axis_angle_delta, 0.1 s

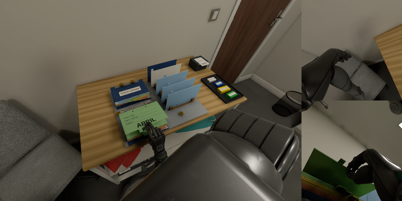R 298 -221 99, 95 -22 22, -21 3 98, 0, tips 15 42 124, 24 55 126, 6 55 126, -10 43 55, -22 42 51. L 524 174 441, 0 0 -100, -100 0 0, 96, tips 15 12 123, 21 -106 124, 4 -106 125, -13 -107 122, -28 -104 102. Base. Head -38 50. Camera 52 -47 662, 50 -40 -77, -62 -79 0

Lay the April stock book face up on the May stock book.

right position: -0.1 -0.1 -0.9; rotation: -0.30 -0.86 -0.42 0.5; thumb: 0.2 1.9 -0.7; index: -0.2 -1.0 -0.4; middle: 0.0 -1.0 -0.5; ring: 0.0 -0.1 0.0; little: 0.1 -0.1 0.0
left position: 0.0 0.0 0.0; rotation: 0.39 0.92 0.01 0.1
base: 0.0 0.0 0.0
